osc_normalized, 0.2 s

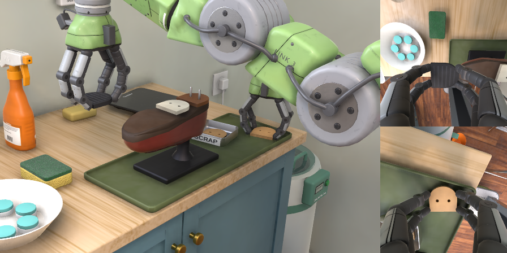R 581 -280 20, 0 0 -100, -96 -27 0, 48, tips 19 -33 146, 18 31 146, -18 34 146, -18 -37 146. L 661 207 206, 0 0 -100, -4 -100 0, 43, tips 19 29 146, 18 -30 146, -18 -30 146, -18 29 146. Base. Camera -26 820 530, 56 -73 -38, -78 -62 5

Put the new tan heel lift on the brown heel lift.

[0.001, -0.001, 0.024, 0.000, 0.000, 0.000, 0.47, 0.000, 0.000, 0.000, 0.000, 0.000, 0.000, 0.000, 0.000, 0.000, 0.000, 0.000, 0.000, 0.002, -0.001, -0.001, 0.000, 0.000, 0.000, 0.56, 0.000, 0.000, 0.000, 0.000, 0.000, 0.000, 0.000, 0.000, 0.006, 0.000, 0.000, 0.000, 0.000, 0.000, 0.000]
